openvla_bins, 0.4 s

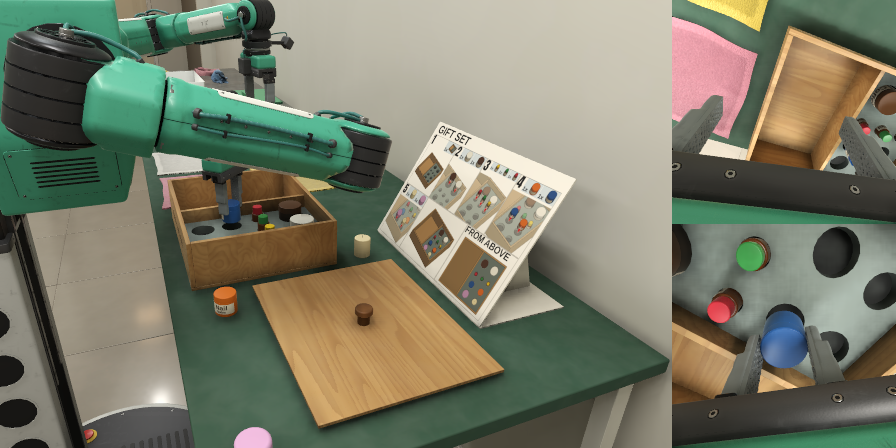R -231 -42 1101, -1 90 43, -40 39 -83, 40. L -191 -300 1264, -1 91 42, 52 37 -77, 110. Base. Camera 544, 1 -91 -42

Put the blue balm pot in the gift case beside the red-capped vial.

127 131 129 128 128 128 69 128 128 128 128 128 128 255 128 128 128
